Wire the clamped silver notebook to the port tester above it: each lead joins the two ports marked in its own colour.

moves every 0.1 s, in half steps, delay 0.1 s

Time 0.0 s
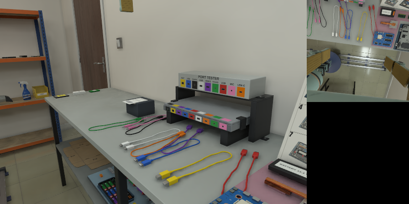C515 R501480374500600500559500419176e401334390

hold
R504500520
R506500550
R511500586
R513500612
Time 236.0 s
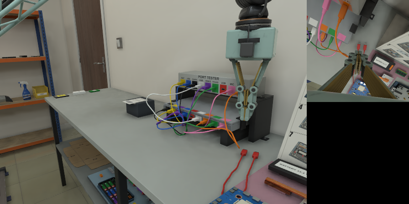C515 R570561406499600500583501444000e458439405

R502600501
R500584500
R500562500501500498524
R500530500
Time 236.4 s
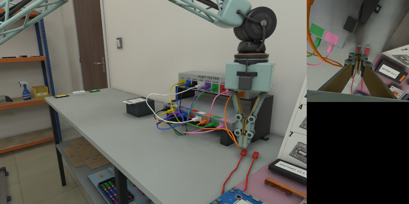C515 R570577406499600500583501444000e462447405

hold
hold
hold
hold
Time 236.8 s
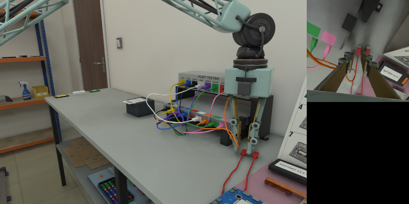C515 R571577406500600500583500444024e462447405

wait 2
R500508500
R500516500
R500520500
R498518499
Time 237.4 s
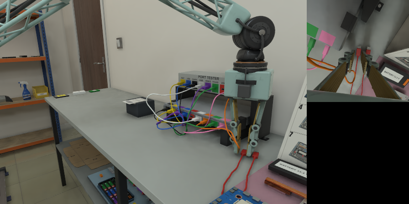C515 R571580406500600500583500444024e463448405

hold
R500504500
hold
R500502500500500500476
hold
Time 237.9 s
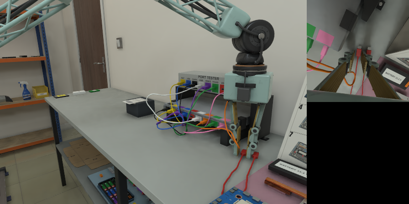C515 R570581406500600500583500444024e463448405

hold
hold
hold
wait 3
R501490498
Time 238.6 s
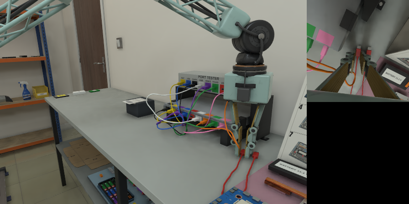C515 R570582406500600500583500444014e463448405

R502478496
R509468487
R514466476
R519462467
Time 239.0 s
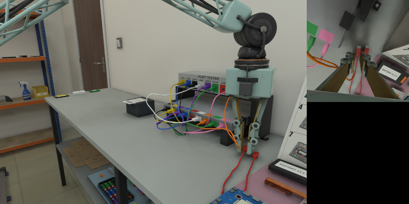C515 R573575402500600500583500444014e462447403

R520452465
R518436469
R509424478
R498422495
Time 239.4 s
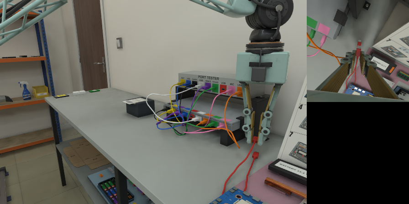C515 R575562397500600501583501444014e462446399

R489426513
R480412526497504501500
R471392537497510501500
R454396555499514502500
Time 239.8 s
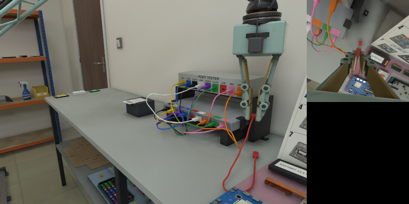C515 R571542402501600500581499441014e454434403

R440422575501518503500
R428460591501518503500
R419486600500518504500
R416500606501518503500
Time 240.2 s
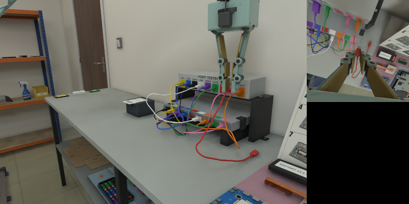C515 R556531420502600499572498431014e441417412

R416500606503518504500
R417500604503518504500
R423502596503516504500
R437500578503512504500
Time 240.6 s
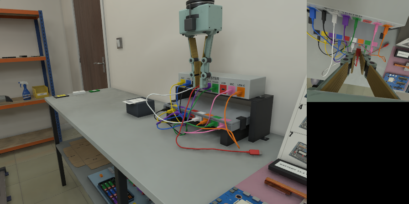C515 R536531445502600499561498421014e428405423

R455498554503508504500
R479502528
R494502508
hold
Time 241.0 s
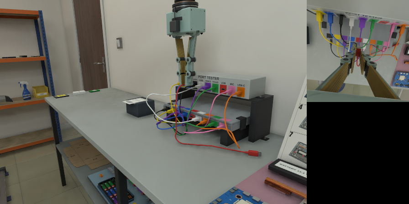C515 R532531450500600500559499420014e424403427

hold
hold
hold
hold
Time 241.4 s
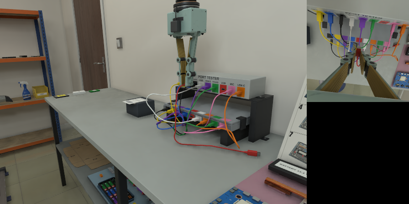C515 R532531450500600500559500420014e425403426

hold
hold
hold
R487520491
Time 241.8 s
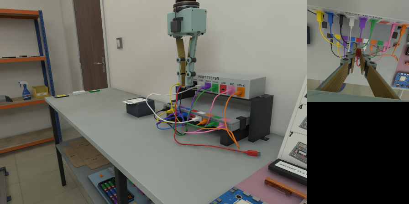C515 R532532450500600500559500420014e425403426

R474544480
R479572483
R492588494
R500588500
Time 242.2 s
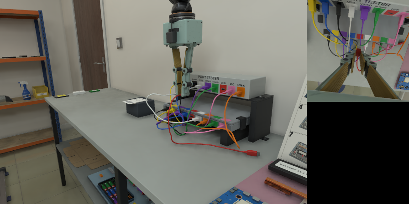C515 R528549447500600500559500420014e427405426

R500570500
R500554500
R498544499
R498524499
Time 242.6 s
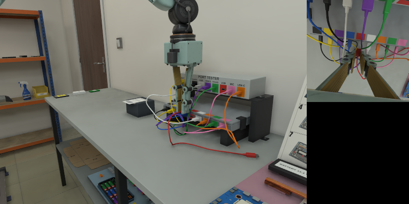C515 R528559447500600500559500420014e432410427

hold
hold
hold
hold
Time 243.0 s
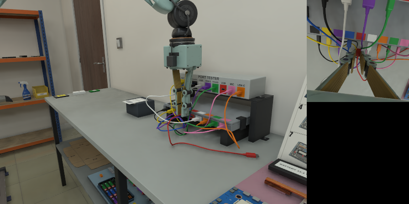C515 R528560447500600500559500420014e432410427

hold
hold
hold
R509500504
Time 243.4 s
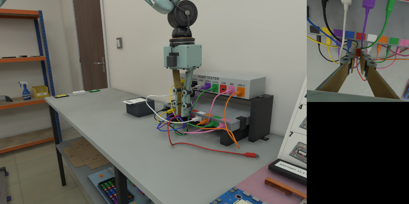C515 R528560447500600500559500420014e432410427

R518502509
R513512509
R504520504
R500522500
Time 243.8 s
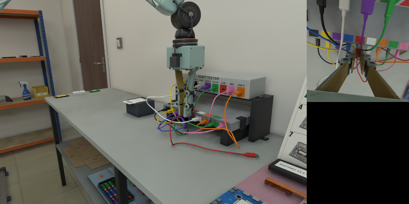C515 R530562449500600500559500420014e434412428

R500520500
R500512500
hold
R502500501
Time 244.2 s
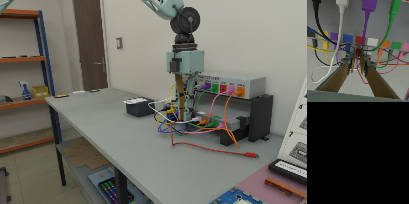C515 R530565449500600500559500420014e435413428

R504502502
R507502504
R508500506
hold
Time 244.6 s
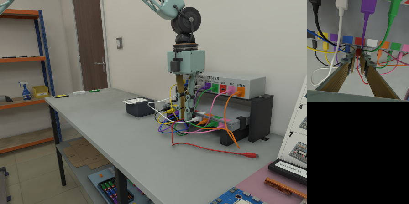C515 R531565449500600500559500420014e436414429

hold
R504500502
hold
hold
